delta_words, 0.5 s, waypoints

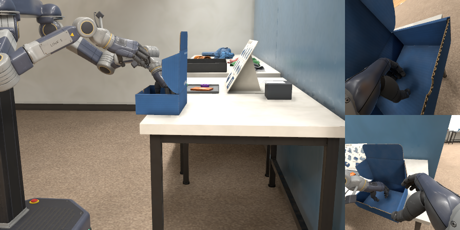R -142 104 1415, 18 73 65, 98 -13 -13, 76, tips 15 1 124, 21 92 125, 4 92 125, -12 93 122, -28 94 107. L -40 293 1578, 0 100 1, -66 -1 75, 35, tips 15 -21 124, 21 -70 125, 4 -72 125, -13 -74 122, -27 -76 109. Base. Camera 1090, 0 21 98, 100 1 0

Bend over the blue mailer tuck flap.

R right 4 up 40 away 32 tipnear 22 ccw 1 tipleft 1 open 1t499500500i500500500m500499499r500500500l500500500 L left 1 down 14 away 2 tipnear 1 open 1t500499500i500498500m500501500r500500500l500500500 B500500500
